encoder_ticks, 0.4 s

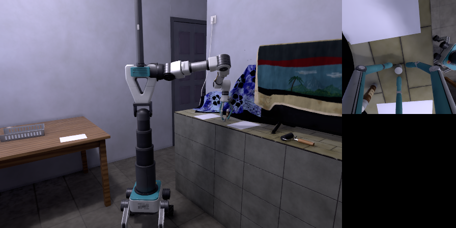R joints 54 109 -84 112 90 -60 -84, 258 -664 928, 0 0 -100, 4 100 0, 45, tips 0 -29 199, 25 15 199, -25 15 199. Torso joints 450. Base. Camera -1641 -315 1403, 97 6 -22, 5 -100 -2
2665,3292,1098,3322,3073,1366,1090,45,0,-29,199,25,15,199,-25,15,199,450,0,0,2048

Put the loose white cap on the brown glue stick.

2661,3284,1093,3314,3071,1373,1090,36,0,-23,199,21,13,199,-21,13,199,450,0,0,2048
